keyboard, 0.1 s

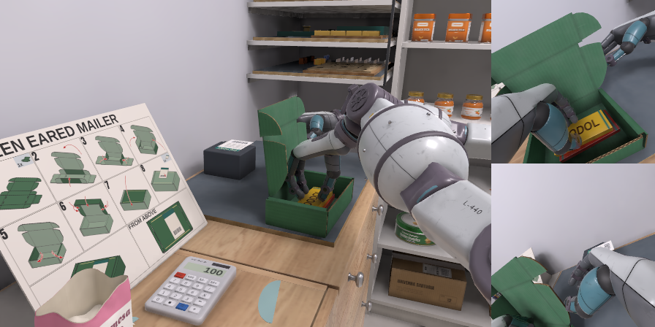R 130 295 1063, -42 38 -82, -89 -1 46, 25, tips 22 36 153, 30 81 155, 6 81 154. L 157 357 883, 0 99 14, 89 6 -45, 25, tips 21 -34 154, 30 -79 155, 6 -81 156. Base. Camera 422, 0 31 95, 100 -1 0

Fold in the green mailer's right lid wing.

R> d5 r1 s5 z2 L> x2
